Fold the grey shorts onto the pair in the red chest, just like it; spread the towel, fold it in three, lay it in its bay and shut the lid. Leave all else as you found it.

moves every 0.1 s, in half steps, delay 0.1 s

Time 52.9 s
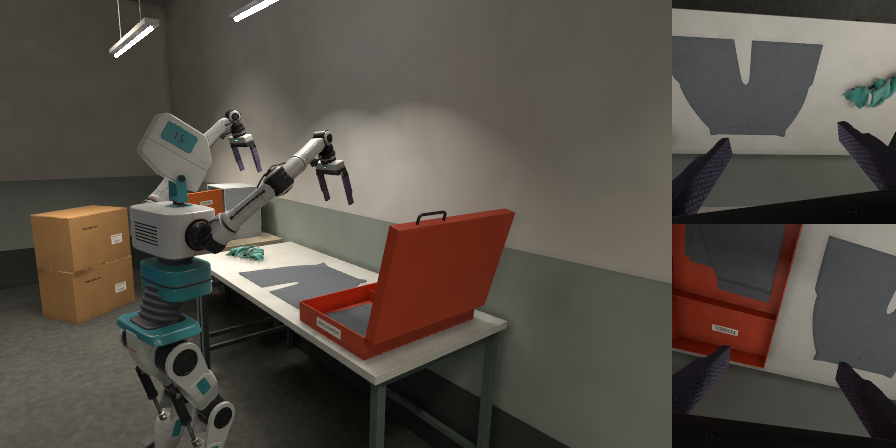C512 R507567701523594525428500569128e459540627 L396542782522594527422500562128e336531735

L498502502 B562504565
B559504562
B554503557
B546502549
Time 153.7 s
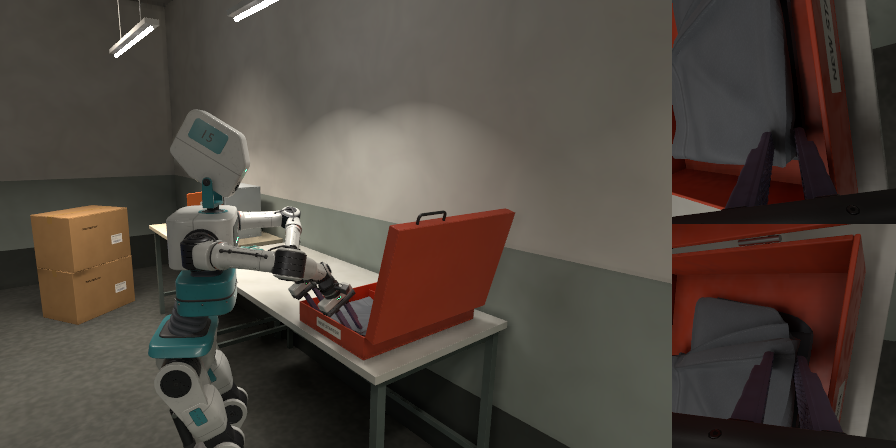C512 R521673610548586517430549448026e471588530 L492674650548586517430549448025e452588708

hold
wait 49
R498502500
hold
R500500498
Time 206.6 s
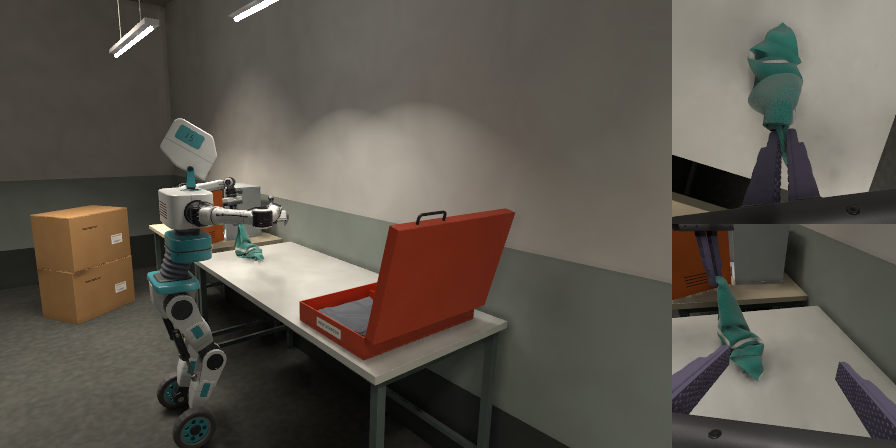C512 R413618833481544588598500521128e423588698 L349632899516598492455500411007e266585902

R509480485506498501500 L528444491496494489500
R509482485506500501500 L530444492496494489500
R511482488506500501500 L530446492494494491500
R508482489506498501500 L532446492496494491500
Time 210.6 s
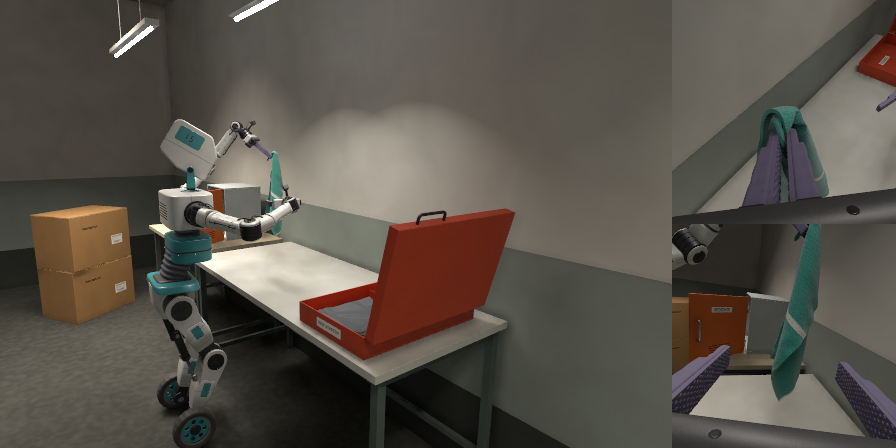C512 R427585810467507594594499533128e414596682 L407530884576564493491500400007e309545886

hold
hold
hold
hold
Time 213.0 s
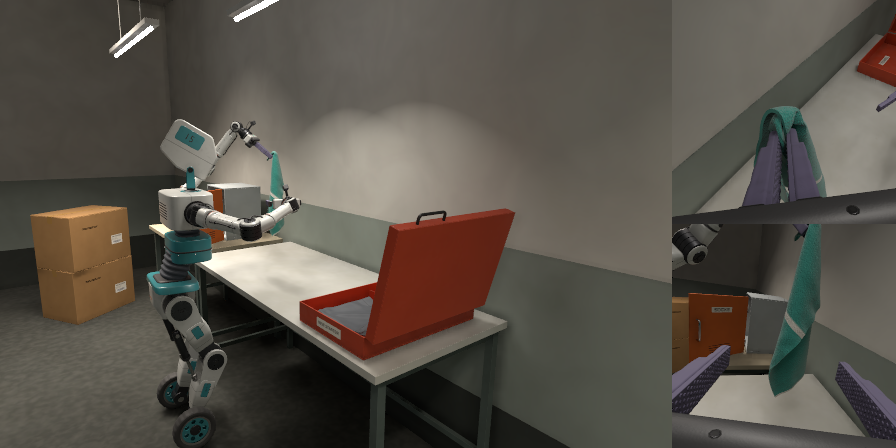C512 R427585810467507594594499533128e414596682 L407530884576564493491500400007e309545886

hold
hold
hold
hold
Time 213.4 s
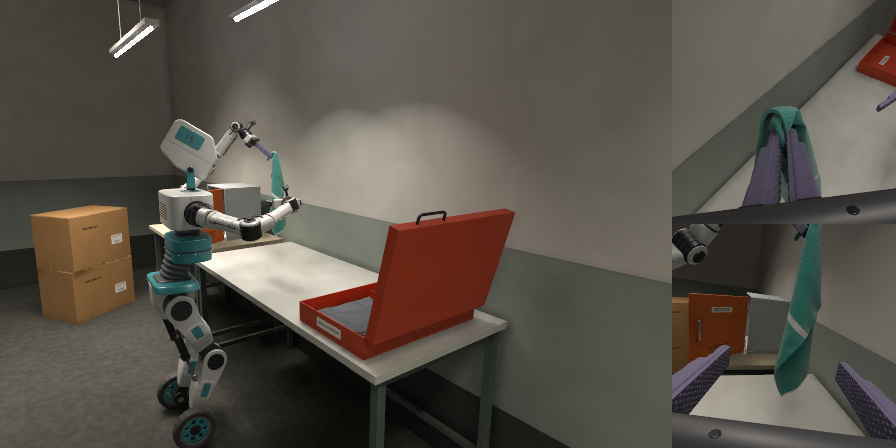C512 R427585810467507594594499533128e414596682 L407530884576564493491500400007e309545886

hold
hold
hold
hold
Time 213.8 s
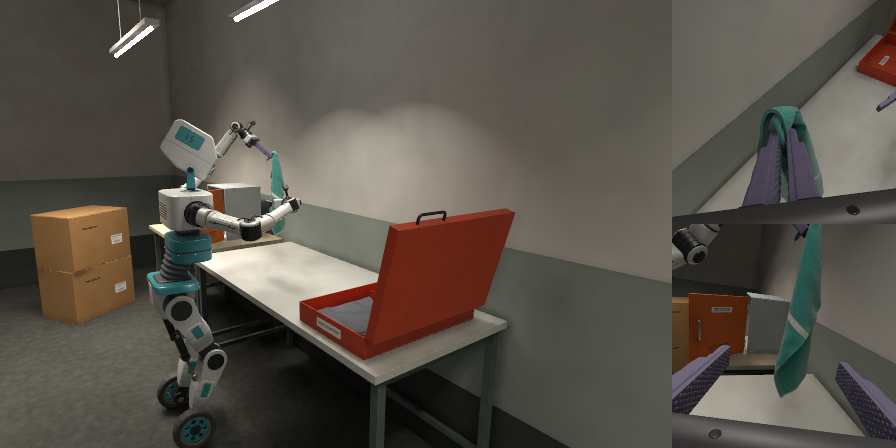C512 R427585810467507594594499533128e414596682 L407530884576564493491500400007e309545886

hold
hold
hold
hold
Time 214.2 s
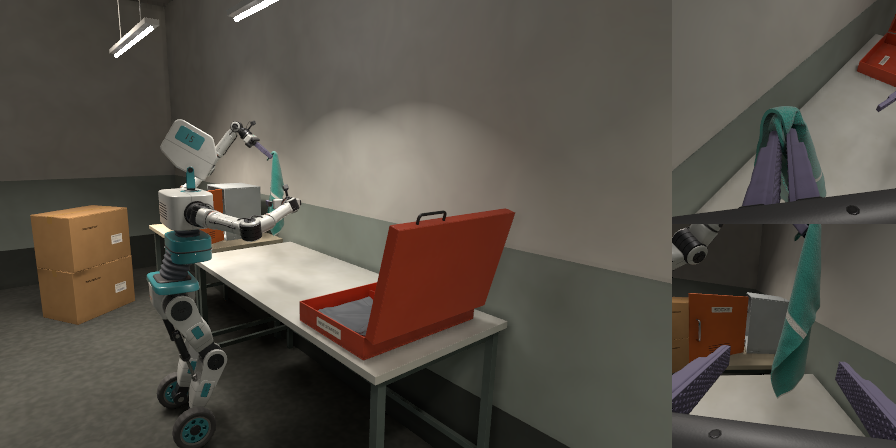C512 R427585810467507594594499533128e414596682 L407530884576564493491500400007e309545886

hold
hold
hold
hold
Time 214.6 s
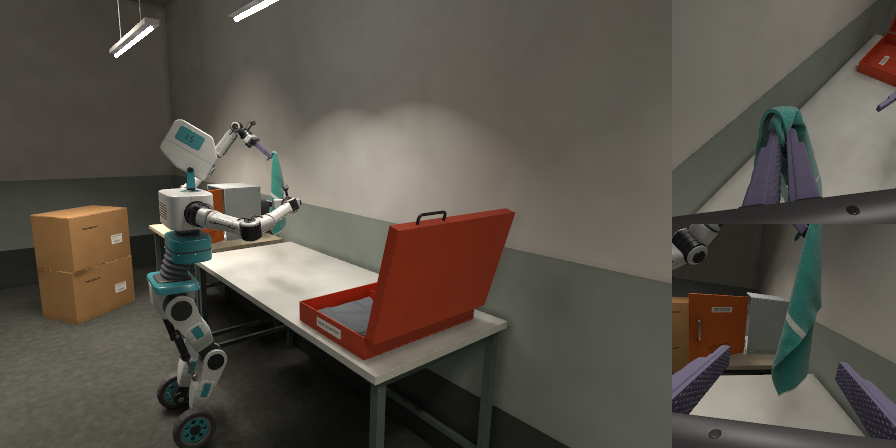C512 R427585810467507594594499533128e414596682 L407530884576564493491500400007e309545886

hold
hold
hold
hold
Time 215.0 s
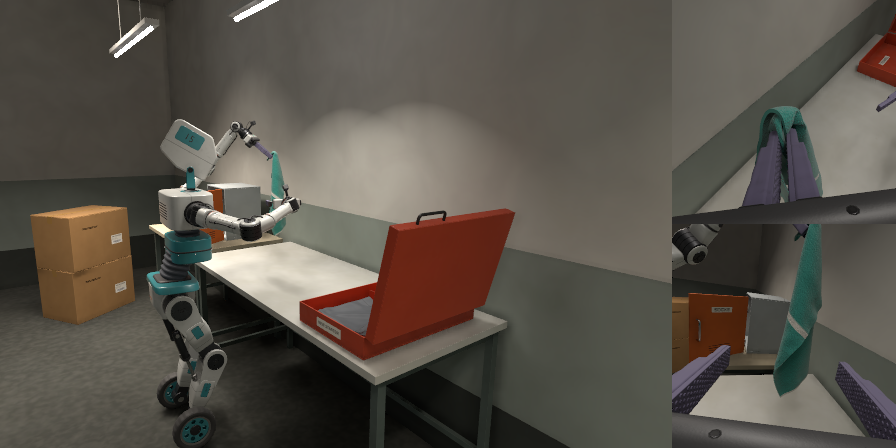C512 R427585810467507594594499533128e414596682 L407530884576564493491500400007e309545886

hold
hold
hold
hold
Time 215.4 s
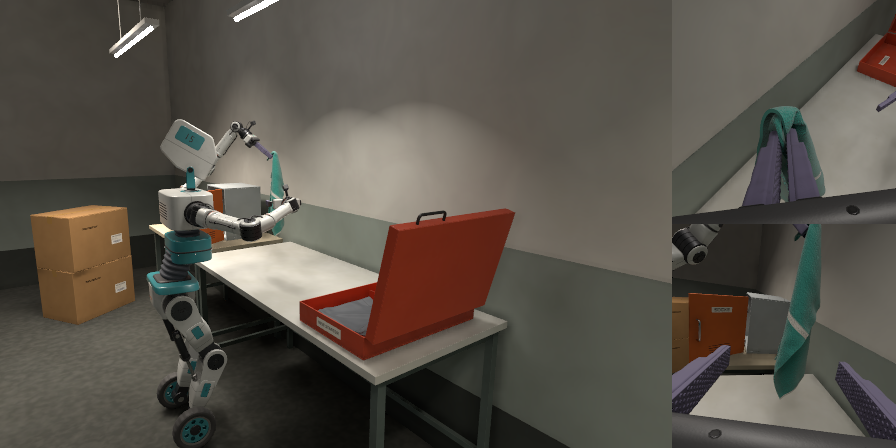C512 R427585810467507594594499533128e414596682 L407530884576564493491500400007e309545886

hold
hold
hold
hold
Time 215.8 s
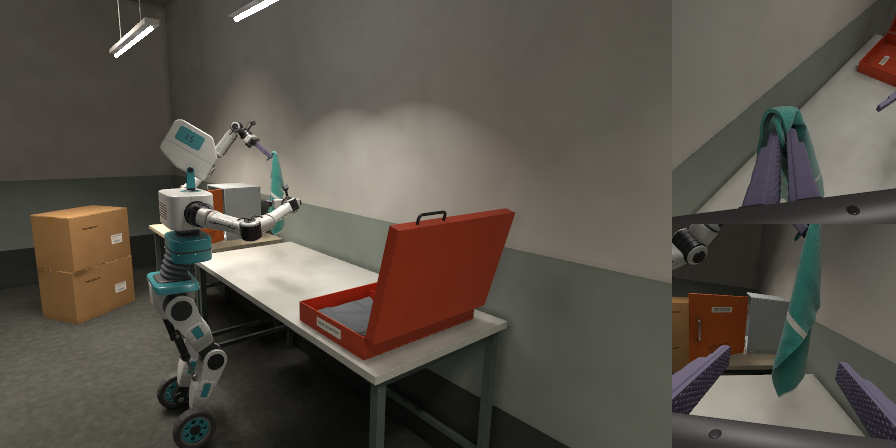C512 R427585810467507594594499533128e414596682 L407530884576564493491500400007e309545886

hold
hold
hold
hold
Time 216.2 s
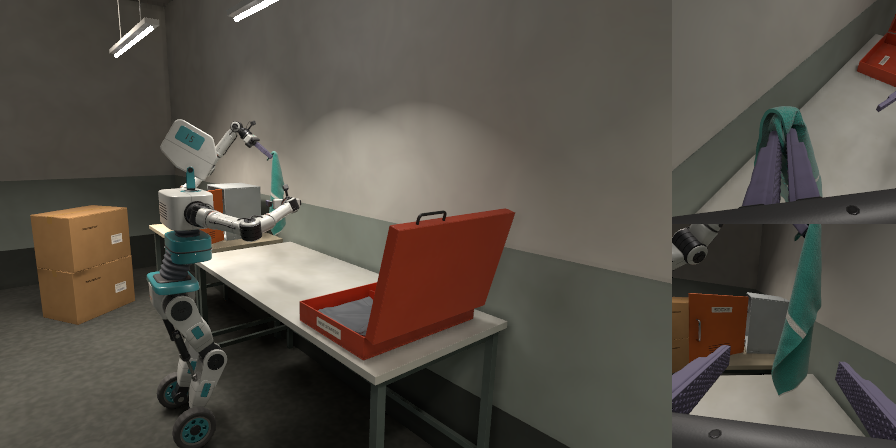C512 R427585810467507594594499533128e414596682 L407530884576564493491500400007e309545886

hold
hold
hold
hold
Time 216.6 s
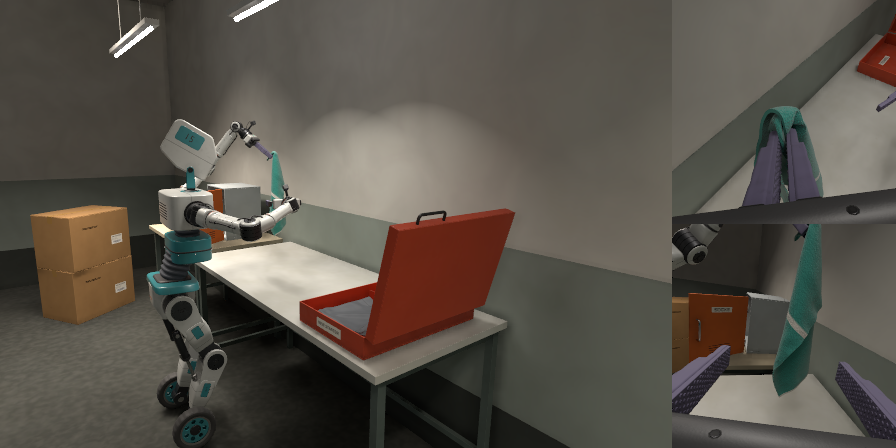C512 R427585810467507594594499533128e414596682 L407530884576564493491500400007e309545886

hold
hold
hold
hold
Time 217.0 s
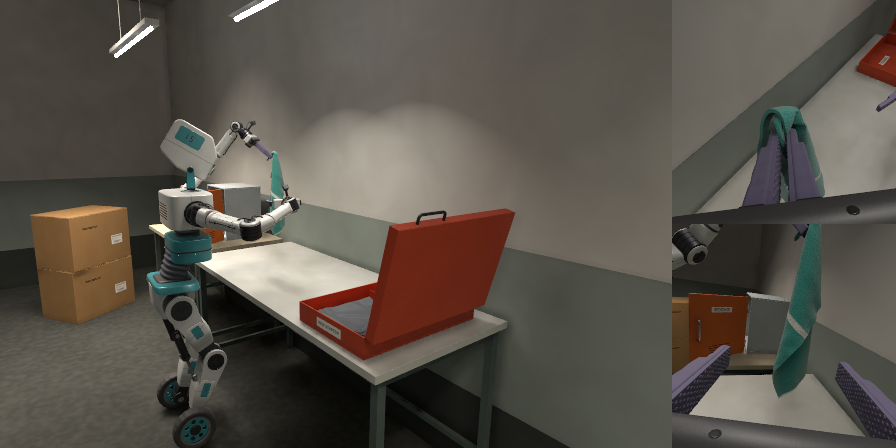C512 R427585810467507594594499533128e414596682 L407530884576564493491500400007e309545886

hold
hold
hold
hold
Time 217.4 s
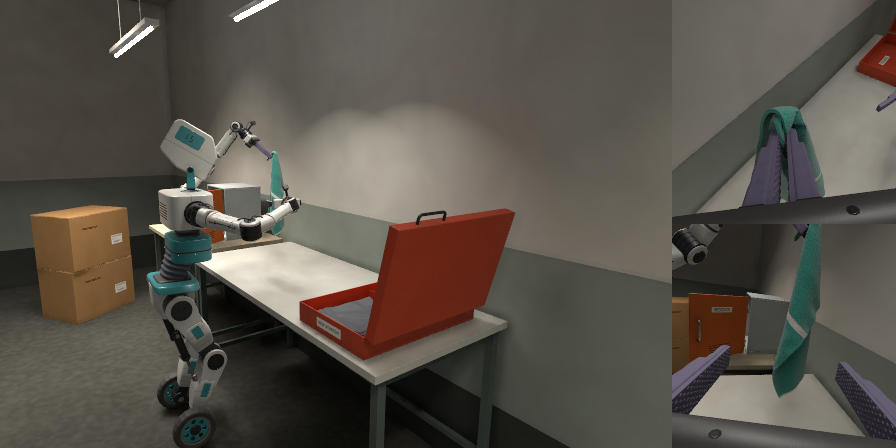C512 R427585810467507594594499533128e414596682 L407530884576564493491500400007e309545886

hold
hold
hold
hold
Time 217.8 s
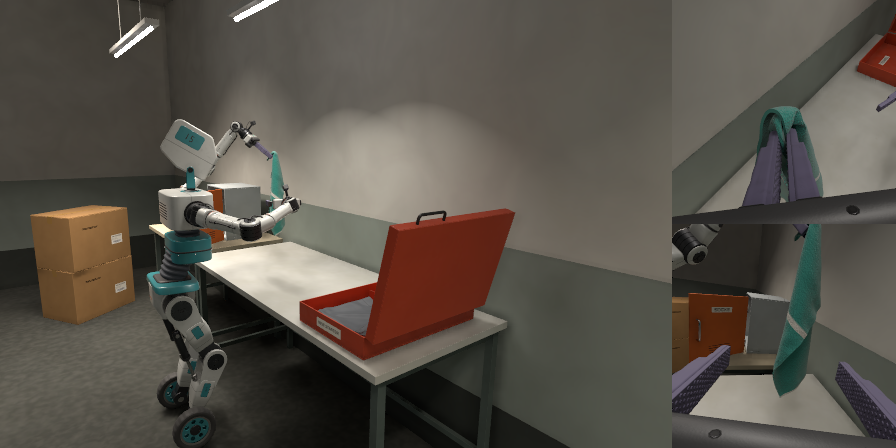C512 R427585810467507594594499533128e414596682 L407530884576564493491500400007e309545886

hold
hold
hold
hold
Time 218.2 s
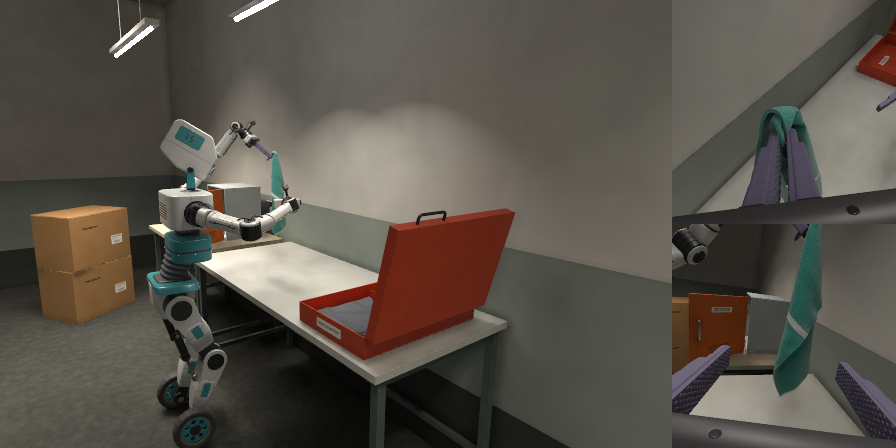C512 R427585810467507594594499533128e414596682 L407530884576564493491500400007e309545886

L502500500494496499500
L502500500488490500500
L500500502484486501500
L498498502481482502500
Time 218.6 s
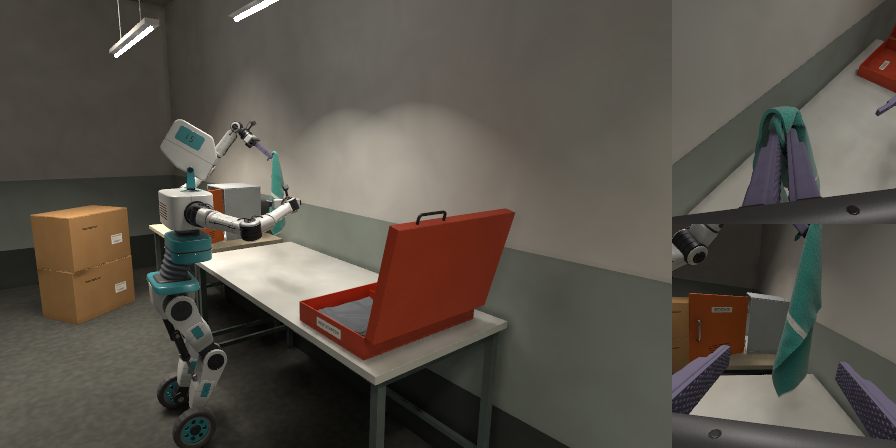C512 R427585810467507594594499533128e414596682 L407530884576564492495493400007e309546886

L500498500479480502500
L500500498477480502500
L500500500477482502500
L500500502477482502500
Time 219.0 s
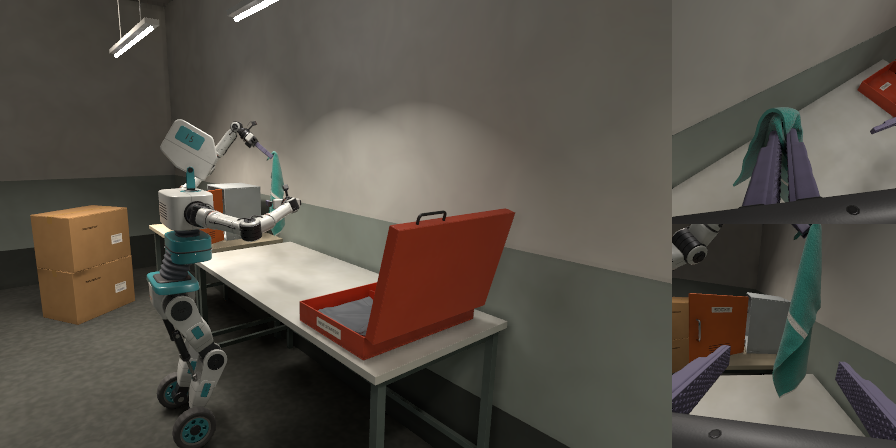C512 R427585810467507594594499533128e414596682 L407530884576564493510477403007e309545886

L500500500477482502500
L500498500477482502500
L500498500477480502500
L500500500479480502500
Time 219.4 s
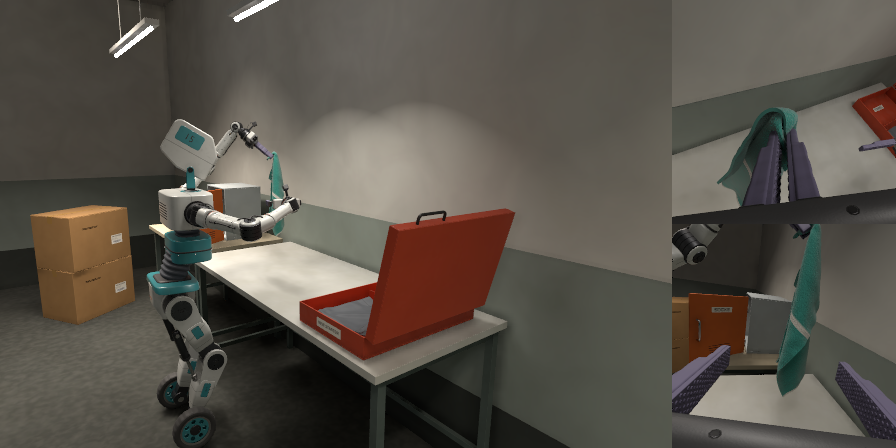C512 R427585810467507594594499533128e414596682 L407530884576564492524461411007e309545886

L500500500479482502500
L500500500477482502500
L500500500477482502500
L498500500479482502500
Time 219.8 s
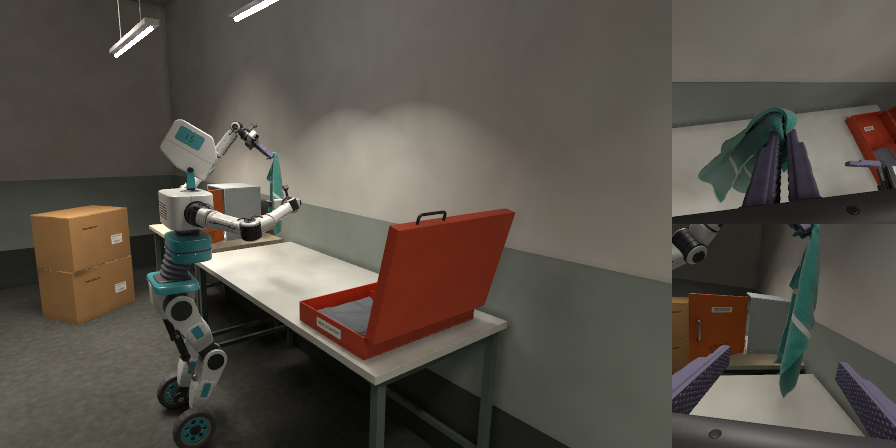C512 R427585810467507594594499533128e414596682 L407530884577564493537447424007e309545886

L498498500479480502500
L500498500477480502500
L500500500477482504500
L500500500477482504500
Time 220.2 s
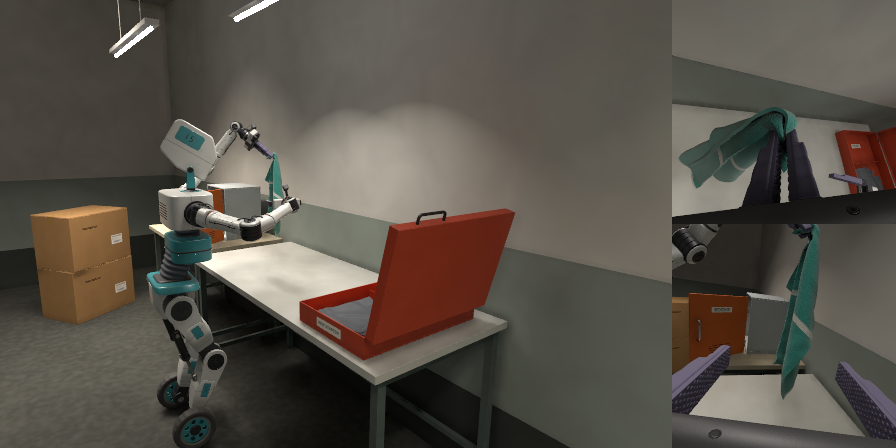C512 R427585810467507594594499533128e414596682 L407530884577564493548436440007e308545886

L500500500479482502500
L500500500479482502500
L500500500477480502500
L500500500477480502500
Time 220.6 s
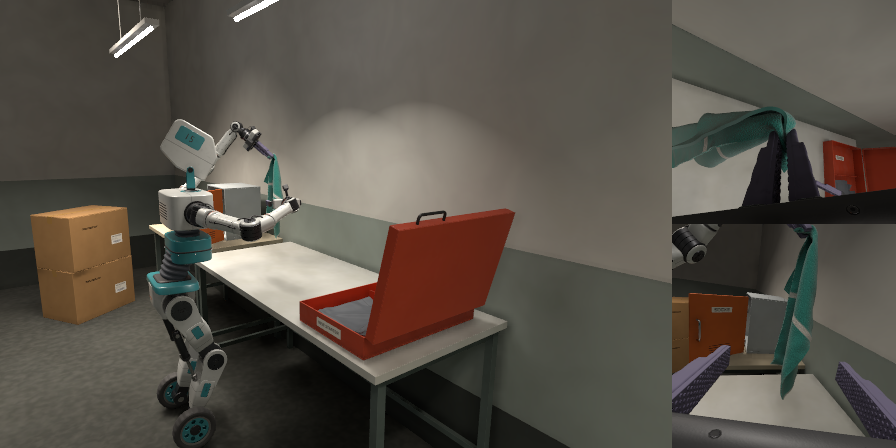C512 R427585810467507594594499533128e414596682 L407530884576564493557428460007e308545885

L500500500479482502500
L500498500479482502500
L500500500483486503500
L500500500487490502500
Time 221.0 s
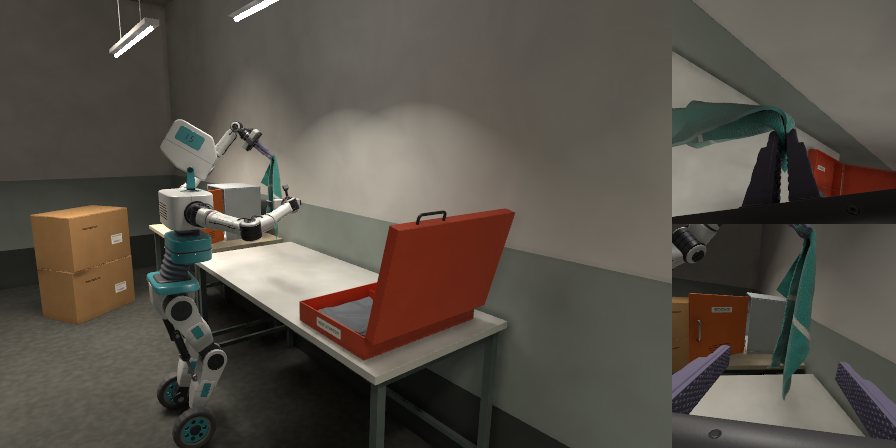C512 R427585810467507594594499533128e414596682 L407529884576564493562424480007e308544885

hold
L500500500498498500500
hold
hold
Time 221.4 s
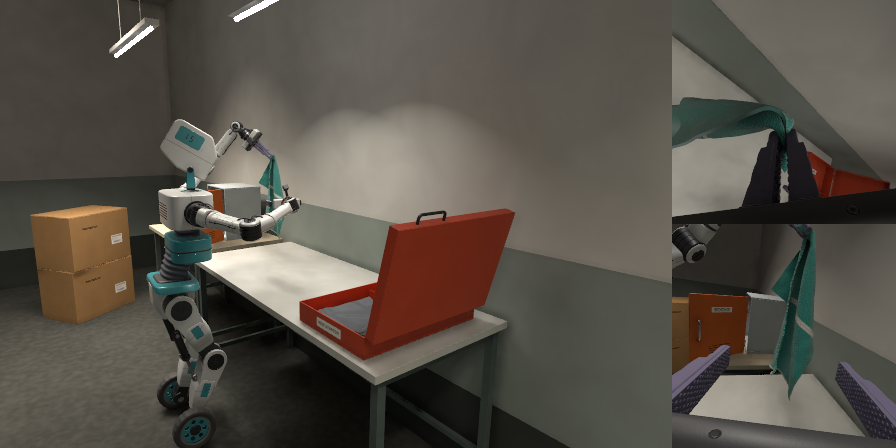C512 R427585810467507594594499533128e414596682 L407530884576564493563424486007e308544885

hold
hold
hold
hold
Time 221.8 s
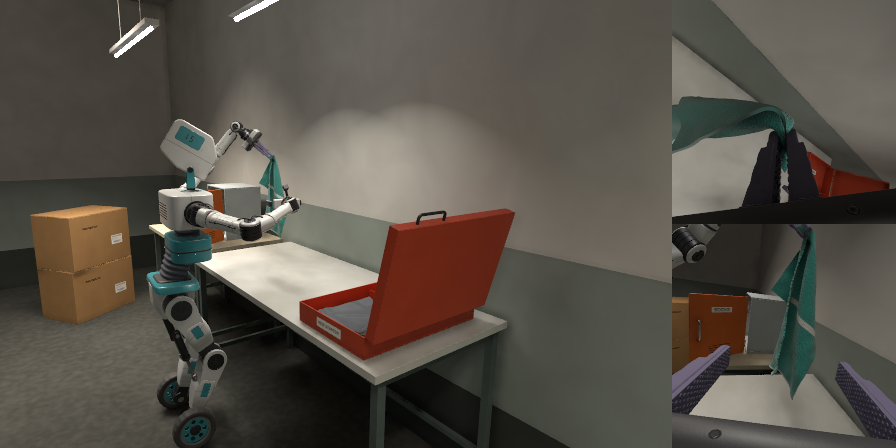C512 R427585810467507594594499533128e414596682 L407530884576564493563424486007e308544885

hold
hold
hold
hold
